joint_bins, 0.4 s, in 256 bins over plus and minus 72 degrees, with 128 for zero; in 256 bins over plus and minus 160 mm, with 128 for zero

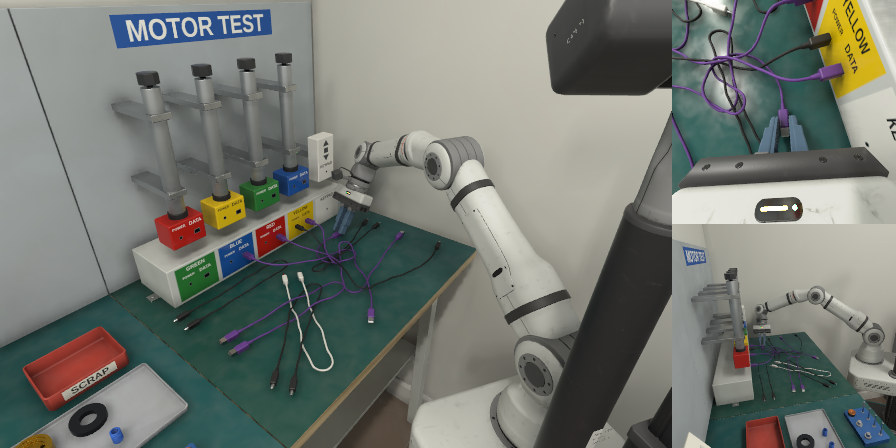R joints -5 51 62 29 79 -115, 706 166 24, -19 45 -87, 93 38 0, 14. Torso joints 329. Base. Camera -269 484 616, 83 -26 -49, -30 -95 0

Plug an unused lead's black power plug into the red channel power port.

128 128 128 128 128 128 0 128 128 128 128
